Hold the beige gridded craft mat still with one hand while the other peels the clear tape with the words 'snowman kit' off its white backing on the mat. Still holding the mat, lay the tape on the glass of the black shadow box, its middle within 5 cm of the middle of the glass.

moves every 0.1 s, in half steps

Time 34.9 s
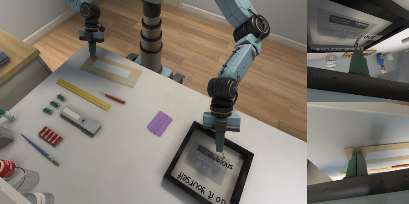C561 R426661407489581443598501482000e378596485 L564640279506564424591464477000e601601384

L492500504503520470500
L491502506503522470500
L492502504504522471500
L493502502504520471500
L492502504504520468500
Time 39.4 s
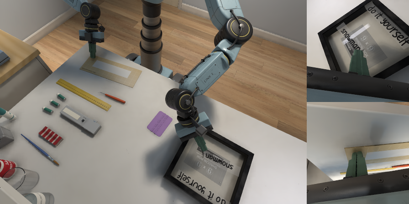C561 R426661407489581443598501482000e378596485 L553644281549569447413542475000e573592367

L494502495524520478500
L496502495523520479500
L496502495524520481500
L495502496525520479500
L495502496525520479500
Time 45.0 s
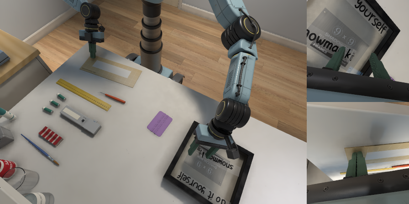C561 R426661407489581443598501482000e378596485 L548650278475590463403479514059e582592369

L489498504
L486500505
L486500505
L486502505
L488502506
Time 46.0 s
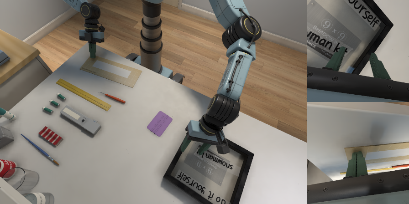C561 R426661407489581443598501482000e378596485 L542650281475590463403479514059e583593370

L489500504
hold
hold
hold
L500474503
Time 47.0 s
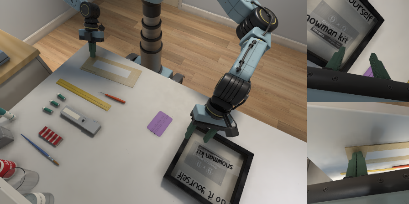C561 R426659407489582444598501482000e377595485 L544635290475590463403479514059e595588374

R501434506 L526456556e562462531
R502428511500500500540 L527456557
R502438511 L525460553
R503454510 L519464544
R501474506 L511482526501502498500
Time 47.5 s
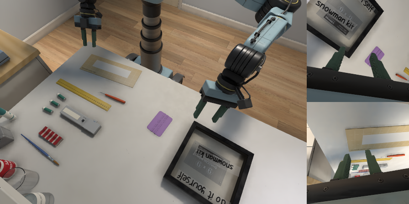C561 R426643410489582444598500482040e375587487 L551625304475590463403479514059e610578383

hold
hold
hold
hold
L500500500
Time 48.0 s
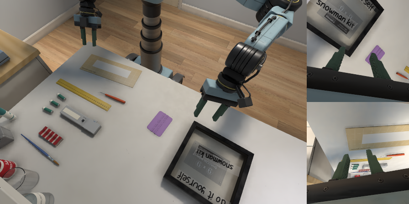C561 R426643410489582444598501482040e374587487 L551625304476590464403479514059e610578383

hold
hold
hold
hold
hold
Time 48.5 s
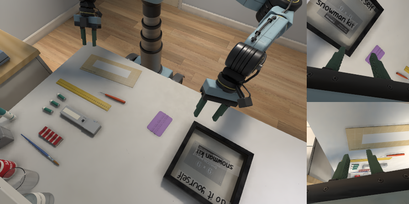C561 R426643410489582444598501482040e374587487 L551625304476590464403479514059e610578383

done
